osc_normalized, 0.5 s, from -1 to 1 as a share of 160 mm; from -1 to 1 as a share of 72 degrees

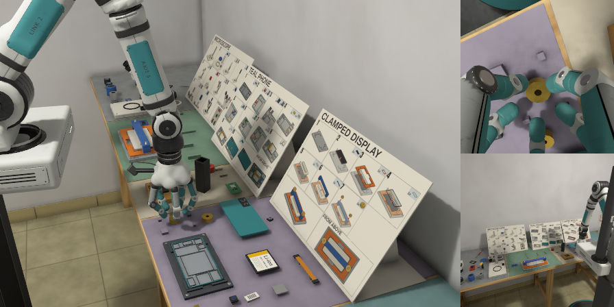R 407 21 41, 1 0 -100, 92 39 1, 41, tips 0 -28 147, 27 -9 147, 16 23 147, -17 23 147, -27 -9 147. Base. Camera 369 -1043 747, 16 88 -46, 98 -18 -1

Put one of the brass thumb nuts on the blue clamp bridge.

[-0.002, -0.001, -0.160, -0.002, 0.008, -0.001, 0.48, 0.000, 0.000, 0.000, 0.000, 0.000, 0.000, 0.000, 0.000, 0.000, 0.000, 0.000, 0.000, 0.000, 0.000, 0.000, 0.000, 0.000, 0.000]
